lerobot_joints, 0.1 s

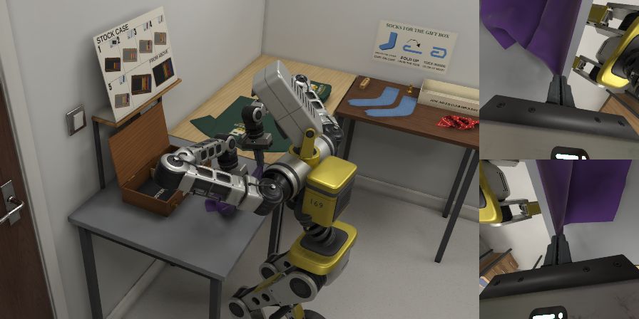R joints 109 39 -97 127 119 -88 -15, 267 -116 129, -25 -4 -97, 95 18 -25, 2. L joints 116 42 -103 137 122 -77 8, 225 112 129, -25 -5 -97, -95 -17 25, 2. Torso joints 321. Base. Camera -529 1288 1199, 45 -71 -55, -82 -57 6
{"right_j1.pos": 109.0, "right_j2.pos": 38.7, "right_j3.pos": -97.5, "right_j4.pos": 127.0, "right_j5.pos": 118.7, "right_j6.pos": -88.4, "right_j7.pos": -14.7, "right_grip.pos": 2, "left_j1.pos": 116.4, "left_j2.pos": 42.2, "left_j3.pos": -102.6, "left_j4.pos": 136.6, "left_j5.pos": 122.2, "left_j6.pos": -77.3, "left_j7.pos": 7.8, "left_grip.pos": 2, "t1.pos": 321.4, "forward.pos": 0.0, "left.pos": 0.0, "turn_left.pos": 0.0}

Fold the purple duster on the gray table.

{"right_j1.pos": 105.8, "right_j2.pos": 39.2, "right_j3.pos": -99.6, "right_j4.pos": 129.1, "right_j5.pos": 118.0, "right_j6.pos": -86.9, "right_j7.pos": -13.8, "right_grip.pos": 0, "left_j1.pos": 112.6, "left_j2.pos": 41.4, "left_j3.pos": -105.0, "left_j4.pos": 138.7, "left_j5.pos": 120.4, "left_j6.pos": -73.9, "left_j7.pos": 9.2, "left_grip.pos": 0, "t1.pos": 321.3, "forward.pos": -0.1, "left.pos": 0.0, "turn_left.pos": 0.0}
